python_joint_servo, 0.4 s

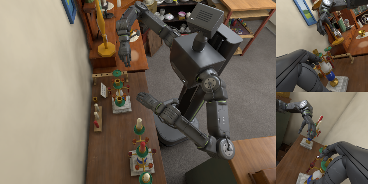R joints 128 63 -105 119 129 -52 -5, 417 -116 326, -8 25 -96, 50 85 18, 54, tips 12 6 104, 20 72 105, 5 73 105, -8 34 55, -18 33 50. L joints 42 62 -25 128 107 -58 -7, 406 122 253, -3 -48 -88, -45 79 -42, 81, tips 13 10 103, 18 -89 104, 3 -90 105, -11 -90 102, -24 -88 86. Torso joints 629. Base. Camera 619 512 951, -22 -54 -81, -93 38 0
right.servo_j([2.226, 1.093, -1.832, 2.070, 2.250, -0.904, -0.095])
right.gripper.move(0.054)
right.move_thumb(0.012, 0.006, 0.104)
right.move_index(0.020, 0.072, 0.105)
right.move_middle(0.005, 0.073, 0.105)
right.move_ring(-0.008, 0.034, 0.055)
right.move_little(-0.018, 0.033, 0.050)
left.servo_j([0.733, 1.074, -0.443, 2.225, 1.868, -1.019, -0.120])
left.gripper.move(0.081)
left.move_thumb(0.013, 0.010, 0.103)
left.move_index(0.018, -0.089, 0.104)
left.move_middle(0.003, -0.090, 0.105)
left.move_ring(-0.011, -0.090, 0.102)
left.move_little(-0.024, -0.088, 0.086)
torso.move(0.629)
base.move(0.000, 0.000, 0.000)

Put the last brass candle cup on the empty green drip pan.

right.servo_j([1.993, 0.979, -1.823, 1.786, 2.229, -0.788, -0.382])
right.move_thumb(0.013, 0.006, 0.104)
right.move_index(0.020, 0.073, 0.105)
left.servo_j([0.732, 1.075, -0.442, 2.226, 1.869, -1.019, -0.120])
